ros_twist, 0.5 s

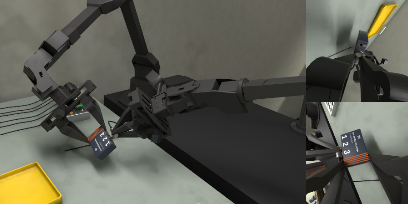R 385 -208 922, -44 55 -71, 74 -23 -63, 45. L 351 -163 936, 66 -58 -49, 64 8 77, 10. Camera 609 343 1257, -53 -75 -40, -82 58 0

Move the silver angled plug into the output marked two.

right_twist: {linear: {x: -0.003, y: 0.004, z: 0.000}, angular: {x: 0.00, y: 0.00, z: 0.01}}
right_gripper: {position: 0.035}
left_twist: {linear: {x: 0.001, y: 0.000, z: -0.003}, angular: {x: 0.01, y: 0.00, z: -0.01}}
left_gripper: {position: 0.025}
